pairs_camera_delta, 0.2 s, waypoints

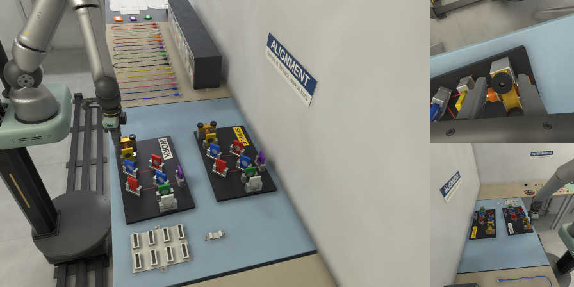R -371 -21 1152, -6 74 67, -7 -68 73, 38. Base. Camera 869, 7 -74 -67

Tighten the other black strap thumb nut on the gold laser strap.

position x=+0 y=+0 z=+0 rotation rx=+0.1 ry=-1.5 rz=-1.3
